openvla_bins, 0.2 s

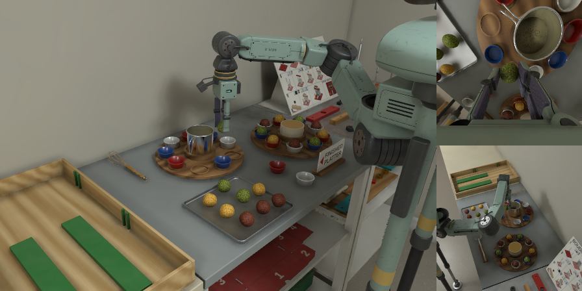R 16 -69 1215, -2 90 44, -29 -42 86, 35. Base. Camera 1445, 2 -89 -45

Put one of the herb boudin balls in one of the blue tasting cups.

116 107 163 128 128 128 72 128 128 128
